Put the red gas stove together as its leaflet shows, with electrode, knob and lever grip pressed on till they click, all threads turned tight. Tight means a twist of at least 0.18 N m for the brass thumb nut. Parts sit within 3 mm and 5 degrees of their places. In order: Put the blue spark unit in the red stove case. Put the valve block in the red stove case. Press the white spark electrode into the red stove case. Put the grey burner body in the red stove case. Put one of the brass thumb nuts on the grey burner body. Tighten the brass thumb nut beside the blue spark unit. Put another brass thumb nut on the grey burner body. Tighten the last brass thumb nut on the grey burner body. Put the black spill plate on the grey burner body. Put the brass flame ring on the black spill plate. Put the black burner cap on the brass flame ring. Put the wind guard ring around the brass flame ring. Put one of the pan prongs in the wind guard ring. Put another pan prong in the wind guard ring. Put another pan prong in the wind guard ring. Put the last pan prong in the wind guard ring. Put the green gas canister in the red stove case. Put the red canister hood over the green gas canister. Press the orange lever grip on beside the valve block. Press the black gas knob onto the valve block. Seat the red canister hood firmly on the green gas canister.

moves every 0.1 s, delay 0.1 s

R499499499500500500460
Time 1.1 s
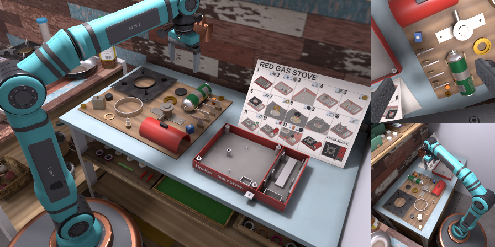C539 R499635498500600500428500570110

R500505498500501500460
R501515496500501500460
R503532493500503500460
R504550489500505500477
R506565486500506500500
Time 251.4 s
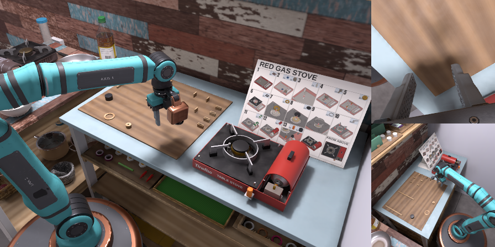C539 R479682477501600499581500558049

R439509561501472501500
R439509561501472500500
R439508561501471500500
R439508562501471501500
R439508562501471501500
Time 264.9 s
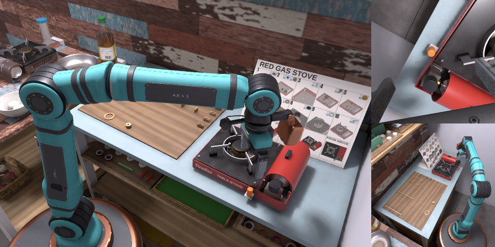C539 R549662405502600500480501598110

R497498500
hold
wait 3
R508501506499495499460
R519503513498489498460
R536508524496479497460
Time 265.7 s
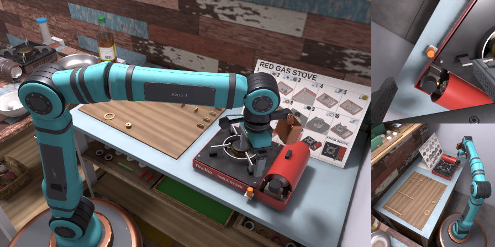C539 R549662405502600499478501598093

R550511532495471495460
R561515539493464495462
R566516543492461495500
R565516543491462495500
R560516540492465496500
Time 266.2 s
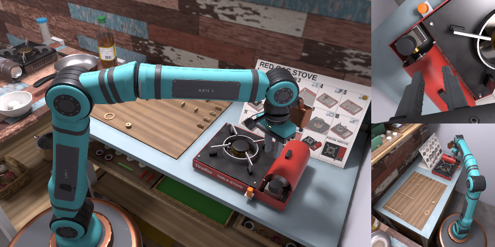C539 R571667419509599493440511579025

R546516531493473497500
R532516521495481498500
R517512511
R507505505499495499500
hold
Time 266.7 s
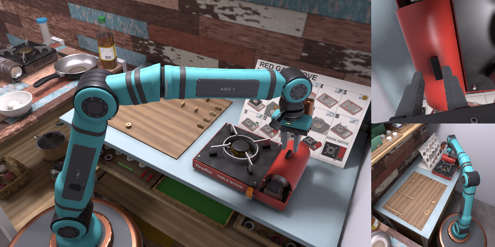C539 R587674429515598489419518556025

hold
hold
hold
R499506500500500499500
R499513501
R499519501
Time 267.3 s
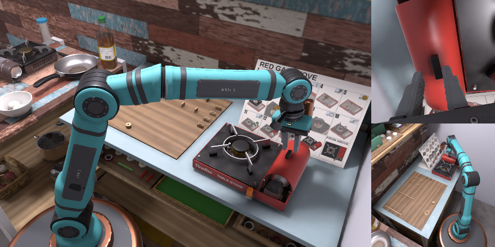C539 R587675430516598489419519555025

R498520501501500499500
R498514500
R498507500
hold
hold
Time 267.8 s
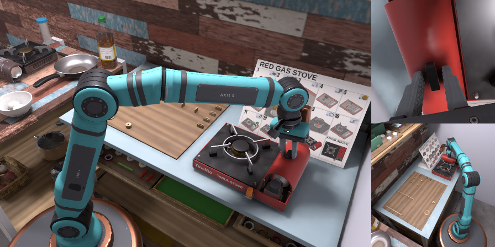C539 R587681430517598490419519555025

hold
R499498500500500500474
hold
hold
hold
hold
